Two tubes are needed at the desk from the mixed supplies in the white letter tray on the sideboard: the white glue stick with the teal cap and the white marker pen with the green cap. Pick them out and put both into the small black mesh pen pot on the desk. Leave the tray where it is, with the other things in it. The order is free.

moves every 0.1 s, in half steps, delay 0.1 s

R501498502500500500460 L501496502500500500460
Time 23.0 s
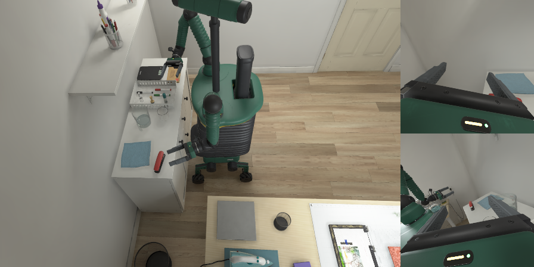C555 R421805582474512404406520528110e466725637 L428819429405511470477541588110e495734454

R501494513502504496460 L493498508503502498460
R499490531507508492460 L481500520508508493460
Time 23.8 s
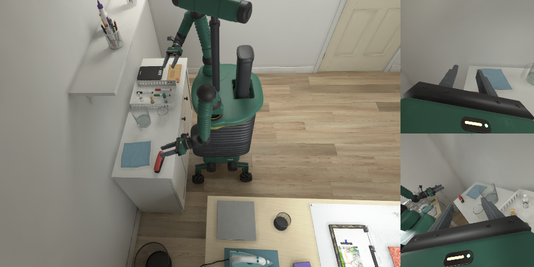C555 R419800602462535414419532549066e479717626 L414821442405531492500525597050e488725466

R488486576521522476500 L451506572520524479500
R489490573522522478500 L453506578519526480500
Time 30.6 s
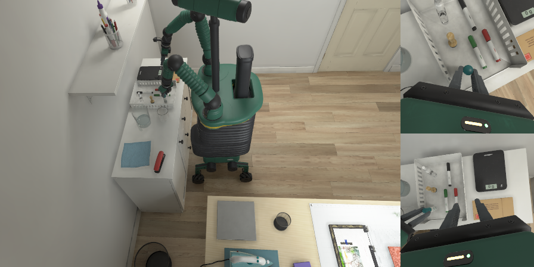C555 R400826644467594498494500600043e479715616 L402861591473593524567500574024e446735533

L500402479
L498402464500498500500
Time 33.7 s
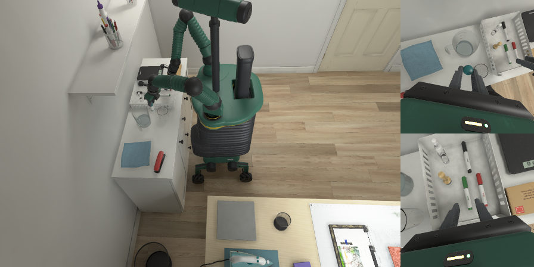C555 R405859609459591503506500600043e458728636 L393815531470593519553500585024e473723475

R498582501
R498568501
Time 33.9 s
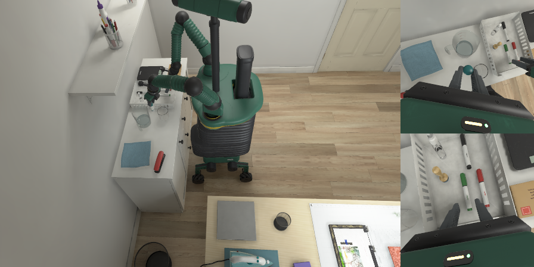C555 R405868609460591503506500600043e450738643 L393815531470593519553500585024e473723475

R500550500
R500534500
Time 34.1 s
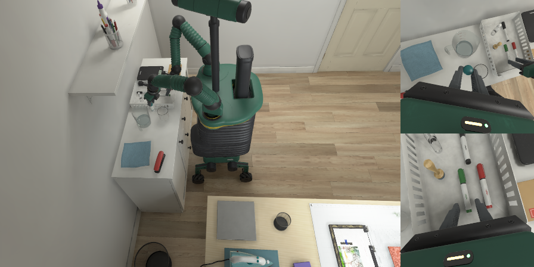C555 R404874609460591503506500600043e444747648 L393815531470593519553500585024e473723475

R502518499
hold
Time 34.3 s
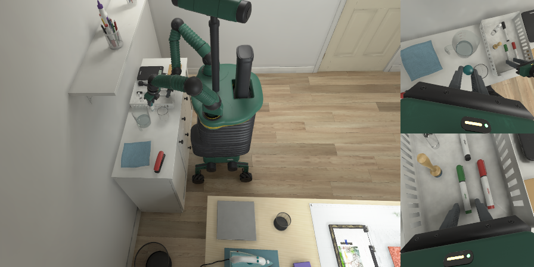C555 R404880609459591503506500600043e442752649 L393815531470593519553500585024e473723475

hold
hold
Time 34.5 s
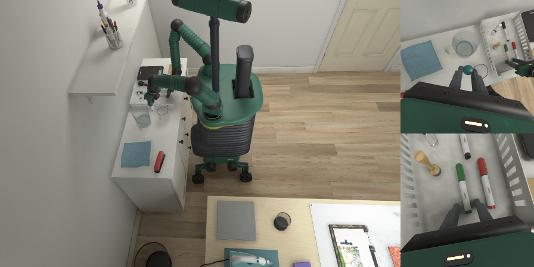C555 R404881609459591503506500600043e441754650 L393815531470593519553500585024e473723475

R502496499500500500460
R502498499500500500460
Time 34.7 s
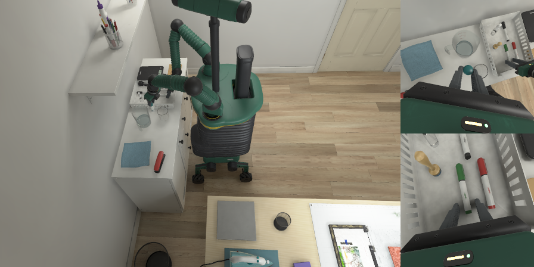C555 R404881609459591503506500600043e441754650 L393815531470593519553500585024e473723475

R500498500500500500460
hold
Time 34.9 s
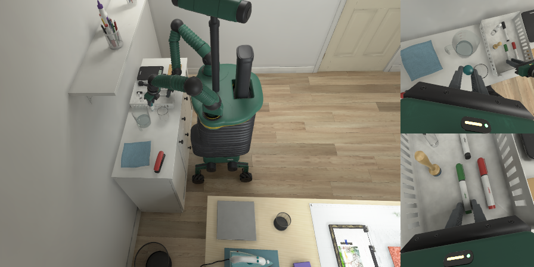C555 R404881609459591503506500600019e441754650 L393815531470593519553500585024e473723475

hold
hold
R502484499
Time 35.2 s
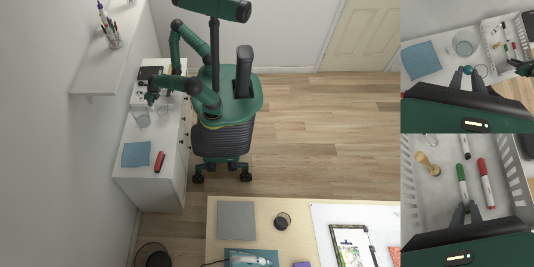C555 R404881609459591503506500600016e441754650 L393815531470593519553500585024e473723475

R501462497
R497434495
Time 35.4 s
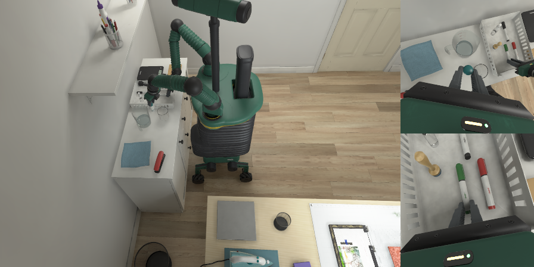C555 R404880609459591503506500600016e441753649 L393815531470593519553500585024e473723475

R495410491
R491398489
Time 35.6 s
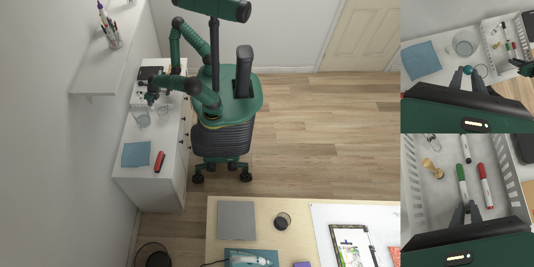C555 R404874609459591503506500600016e445746646 L393815531470593519553500585024e473723475

R488394486
R482398480499500498500
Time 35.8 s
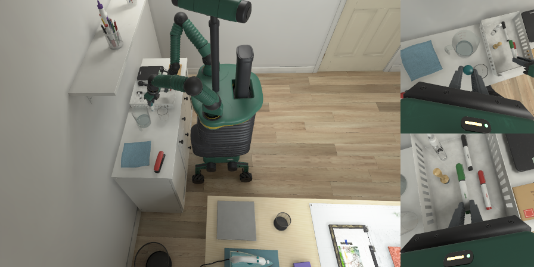C555 R403864608459591503507500600016e452734639 L393815531470593519553500585024e473723475

R474402476e574432413
R468404468498500501500e565460456
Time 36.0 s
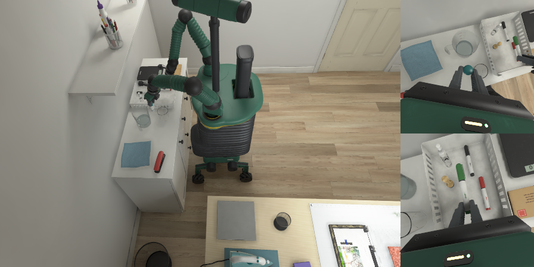C555 R401854606460591503507499600016e461724629 L393815531470593519553500585024e473723475

R465408467e550480490
R466418469
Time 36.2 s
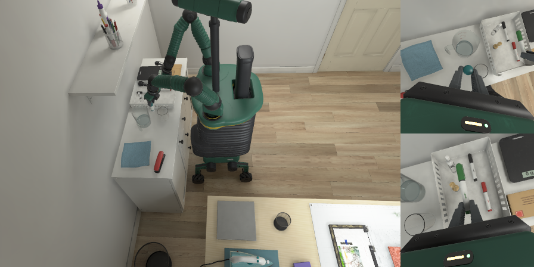C555 R398844603459591503507500600016e468719623 L393815531470593519553500585024e473723475

R473434474
R483454482
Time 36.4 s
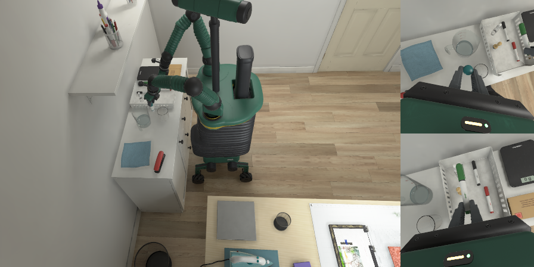C555 R394835600459591503507500600016e472718623 L393815531470593519553500585024e473723475

R493476492
hold
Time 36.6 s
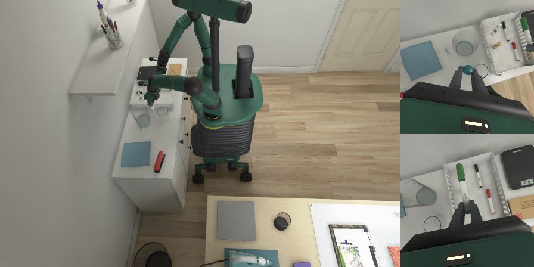C555 R392831598459591503507500600016e473717623 L393815531470593519553500585024e473723475

hold
hold
B498503507
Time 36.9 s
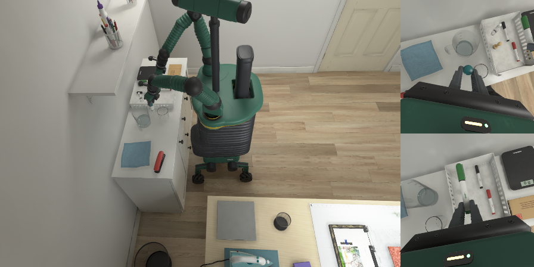C555 R391829597459591503507500600016e473717623 L393815531470593519553500585024e473723475

B493508521
B487515536
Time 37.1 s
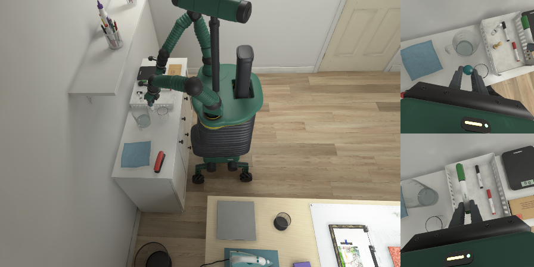C555 R391830597460591502506500600016e473717622 L393815530470593519552500585024e474723474

L508496489501500502500 B482520550
L509496487 B478524560
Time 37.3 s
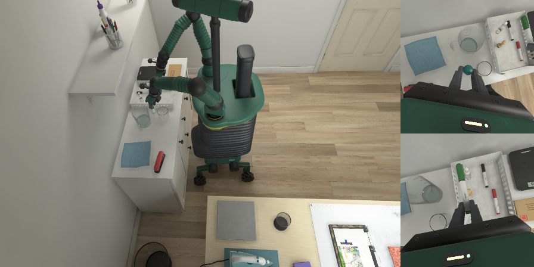C555 R392830589460592499501501600016e472717618 L397815523469594517548500588024e481723470

B476526566
B477526566
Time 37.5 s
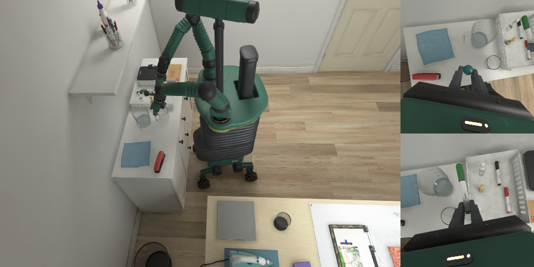C555 R395830572460591496492500600016e472717608 L406815506467593514540500592024e494723462

B478523561
B481520552
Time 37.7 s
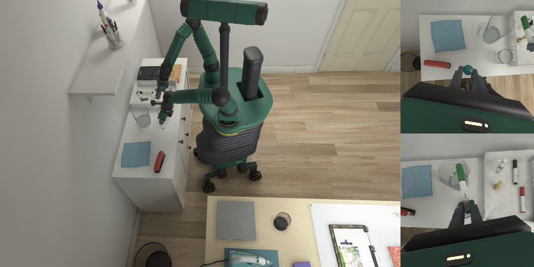C555 R399829553460591493482500598016e472717598 L417815489465593511530500595024e509723455

B487515539
R498498509 B493508522
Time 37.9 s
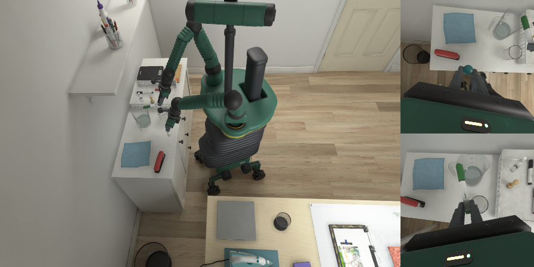C555 R403829542461591490475500597016e473717591 L425815479465593509524499597024e521723451

B497504511
B497507515
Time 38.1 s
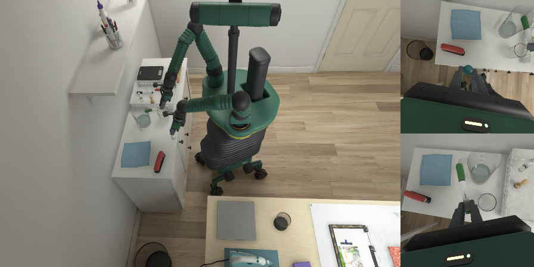C555 R407829533461591488470499595016e473717587 L433815471464593507519499598024e527723450

B495514529
B493522544
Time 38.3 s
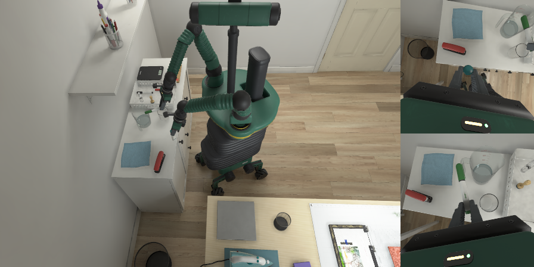C555 R407830531462591487468501595016e473718586 L433815470465593506517500599024e529723449

B491528556
B489531564
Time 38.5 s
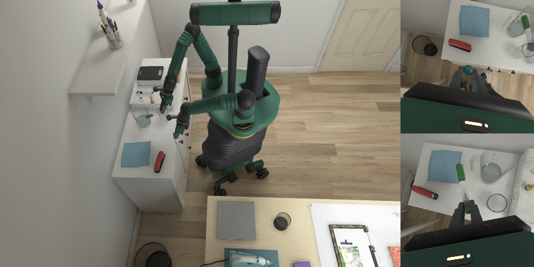C555 R410830521463591483462502592016e473717578 L440815462465594503510501599024e538723445

B488531567
B488530565
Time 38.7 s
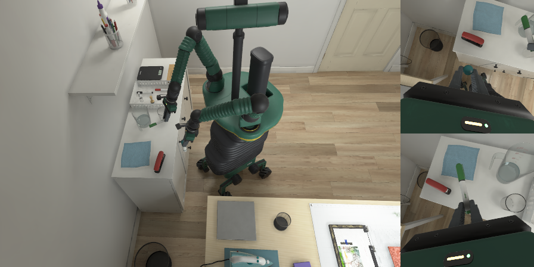C555 R418830502464591481453500588016e475717566 L454815446464593500500500600024e553723441

B490527558
B492521548
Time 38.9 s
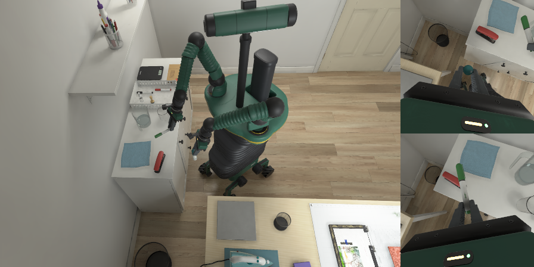C555 R428829484466591478445500583016e477717555 L470815432464593497490499600024e567723438

B494514534
B497508517
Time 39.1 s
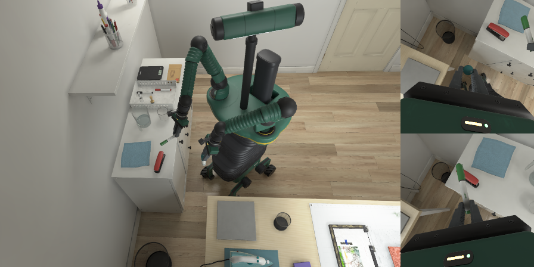C555 R437829473468591475439500579016e480717547 L482815424464593494483499599024e578723437

B499506510
B501510519
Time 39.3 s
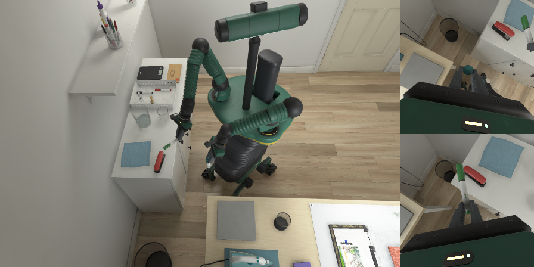C555 R440829469468591474436499577016e481717544 L486815422464593493480499598024e582723437

B501518534
B501526548
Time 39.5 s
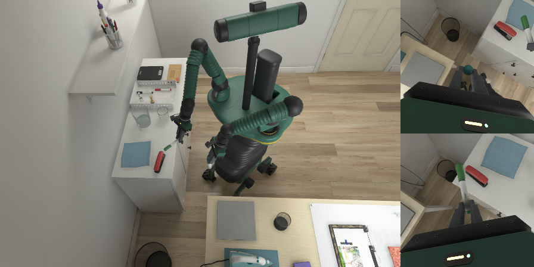C555 R441830466470591473434501575016e481718541 L489815420465593491477501597024e585723437

B501532559
B501535566
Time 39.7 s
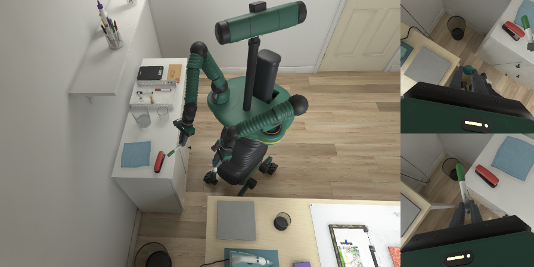C555 R448830455472591470429501570016e483717532 L499815412466594489471501596024e595723435

B500535567
B500532562
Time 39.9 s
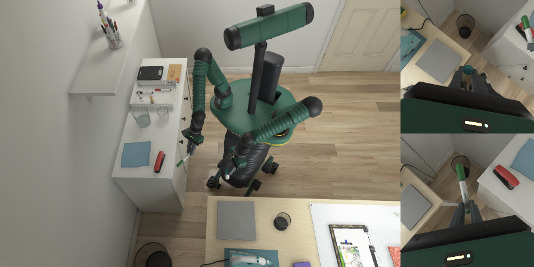C555 R462830437475591468422500563016e488717519 L517815400467593486461500592024e610723434

B500527553
B500520540
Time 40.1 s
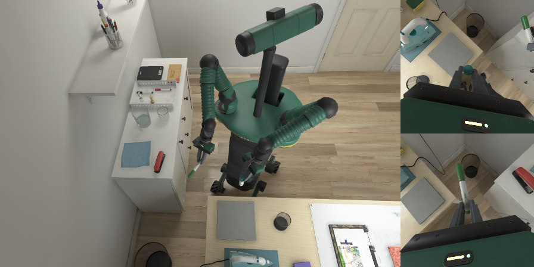C555 R476829423477591467417500555016e494717508 L535815391468593483452499588024e623723434

B501512524
B501505512
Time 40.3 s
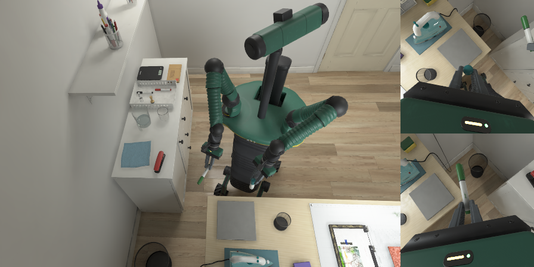C555 R486829415479591465413499550016e498717500 L547815387469593481447499585024e631723436

B503506514
B506513528
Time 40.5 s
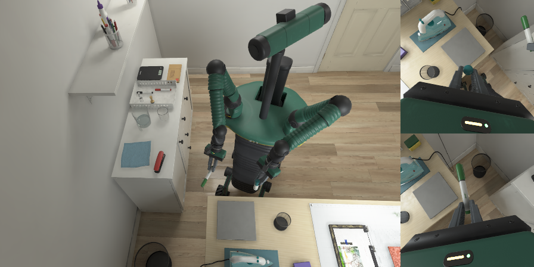C555 R489829413480591465412500548016e499717498 L550815386469593481445499584024e633723436

B509522543
B511528555
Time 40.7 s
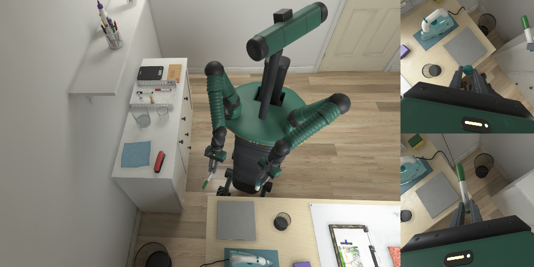C555 R492830409483591463410501544016e501717493 L553814385472593479442501581024e637723436

B513532563
B513533567
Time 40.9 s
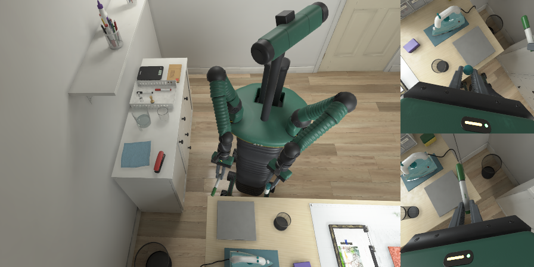C555 R504830397486591462407501537016e506717482 L568815378473593476435501576024e647723437

B513531565
B511527557
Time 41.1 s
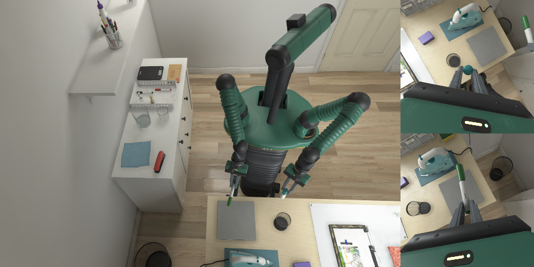C555 R523830384489591461404500527016e515717470 L588815372475593474428500569024e660723439

B509521546
B506514531
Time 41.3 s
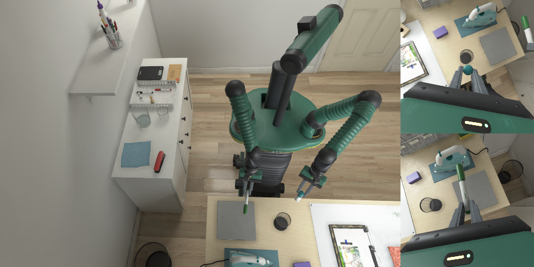C555 R539829375492591460402500519016e522717460 L605815368477593472422499563024e669723442

B503506514
hold
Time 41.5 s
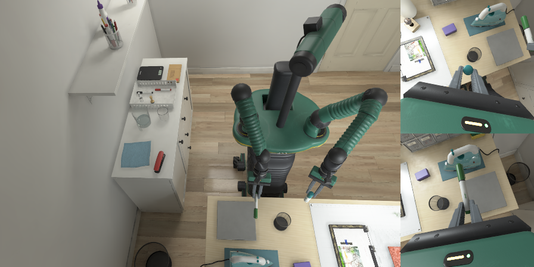C555 R548829371494591460401499513016e527717455 L615815368478593471419499559024e675723444

hold
hold
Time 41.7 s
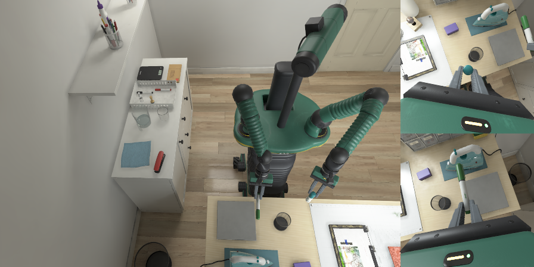C555 R549829370495591460401500513016e527717454 L615815368479593471419500558024e675723444

hold
hold
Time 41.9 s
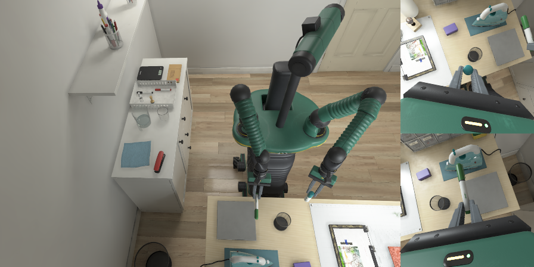C555 R547830371495591460401501513016e527717454 L613815368479593471419500558024e674723444

hold
hold
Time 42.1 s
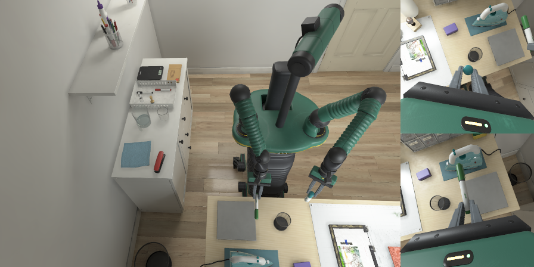C555 R548830371495591460401500513016e527717454 L614815368479593471419500558024e675723445

hold
hold
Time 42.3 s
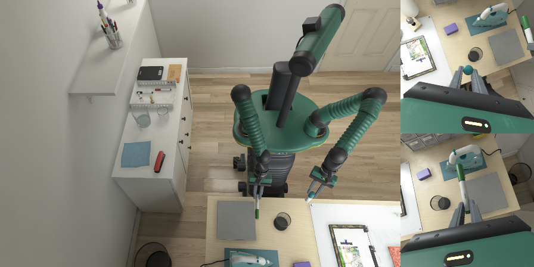C555 R548829371495591460401500513016e528717454 L615815368479593471419500558024e675723444

R498498501504506495500 L485512496500496500500
R496498498509510489500 L471530486500492500500
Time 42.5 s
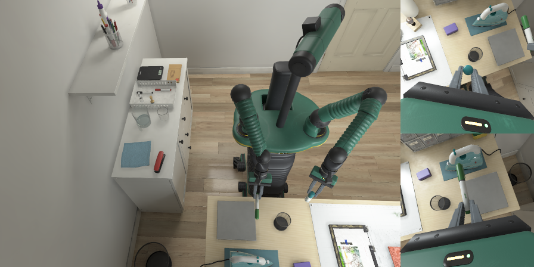C555 R548829371495591460401500513016e528717454 L614815368479593471419500558024e675723444

R494498494516516484500 L453548473500488500500
R490500492519520482500 L440558468498484501500
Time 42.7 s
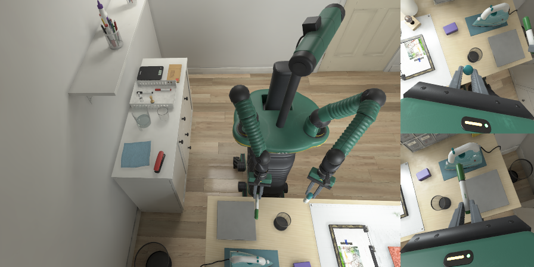C555 R548829370497593463401503517016e525719453 L612818367480593471417499556024e672723441

R493500493522522478500 L435564467498480501500
R494498494522524478500 L436566468497476499500
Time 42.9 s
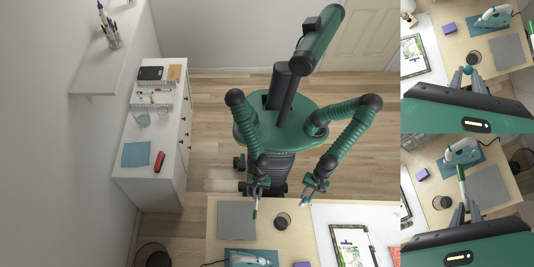C555 R548829370499595467403507522016e519721450 L608823364481594470415499553024e666724434

R495496496522524478500 L438564472497476499500
R498498497520522480500 L442560474497476499500
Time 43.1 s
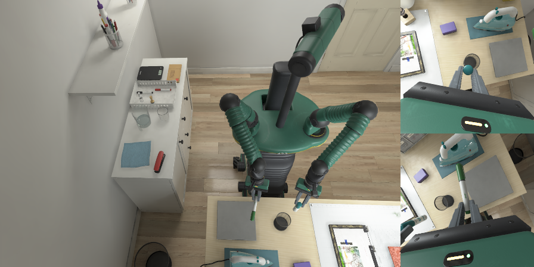C555 R547830368506597477406513533016e514725446 L599832359484594469410499544024e658726426

R498498497515516483500 L453548480497480499500
R499498498509512489500 L467534486497486499500
